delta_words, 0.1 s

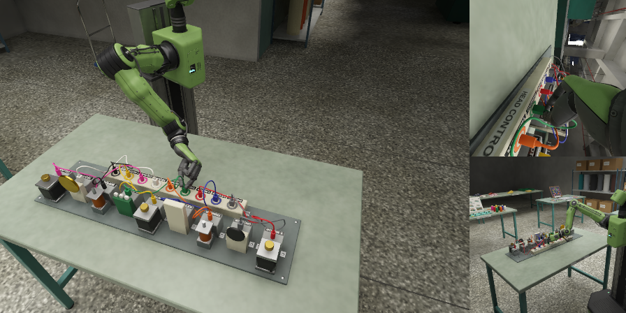R -180 719 680, -27 51 -82, 94 -5 -34, 0, tips 13 40 123, 16 57 125, 7 44 64, -10 42 56. Base. Camera 796, -1 66 75, 100 1 0

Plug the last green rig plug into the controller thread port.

R right 1 near 1 tipaway 0t502493501i500503499m500500505r500499505 B500500500
